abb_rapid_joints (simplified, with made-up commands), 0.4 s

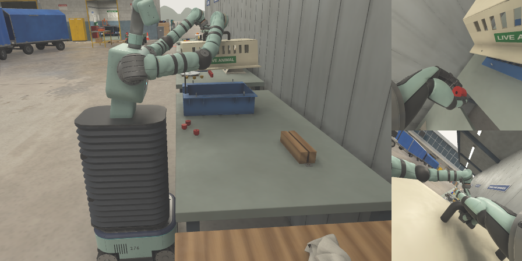R joints 105 2 -28 60 111 -80 9, 450 267 390, -16 45 -88, 5 89 45, 0, tips 54 81 67, 19 32 51, 4 36 45. L joints 66 90 -10 58 127 -116 15, 509 585 360, 0 0 -100, -98 20 0, 21, tips 13 -21 104, 18 -54 105, 4 -55 105. Torso joints 183. Base. Camera 260 -1379 507, 6 93 -37, 100 -7 -2
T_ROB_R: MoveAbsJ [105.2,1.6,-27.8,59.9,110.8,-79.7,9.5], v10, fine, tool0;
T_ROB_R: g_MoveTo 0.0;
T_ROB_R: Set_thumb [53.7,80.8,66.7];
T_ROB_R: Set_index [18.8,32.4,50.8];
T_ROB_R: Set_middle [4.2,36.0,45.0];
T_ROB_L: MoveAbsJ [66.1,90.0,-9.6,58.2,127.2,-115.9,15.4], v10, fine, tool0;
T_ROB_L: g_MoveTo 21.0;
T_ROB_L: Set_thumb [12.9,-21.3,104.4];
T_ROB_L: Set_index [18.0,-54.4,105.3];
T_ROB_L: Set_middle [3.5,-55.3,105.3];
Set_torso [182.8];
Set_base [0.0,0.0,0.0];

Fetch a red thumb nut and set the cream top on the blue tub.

T_ROB_R: MoveAbsJ [105.3,1.9,-28.0,60.8,110.8,-80.0,10.2], v10, fine, tool0;
T_ROB_R: Set_thumb [54.1,80.9,66.5];
T_ROB_R: Set_index [18.5,34.7,49.6];
T_ROB_R: Set_middle [4.2,37.3,44.7];
T_ROB_L: MoveAbsJ [65.5,90.3,-9.3,58.7,127.5,-115.6,15.5], v10, fine, tool0;
T_ROB_L: g_MoveTo 6.2;
T_ROB_L: Set_thumb [13.5,-34.3,101.4];
T_ROB_L: Set_index [17.4,-47.1,103.1];
T_ROB_L: Set_middle [3.7,-50.3,103.6];
Set_base [0.0,0.1,0.0];
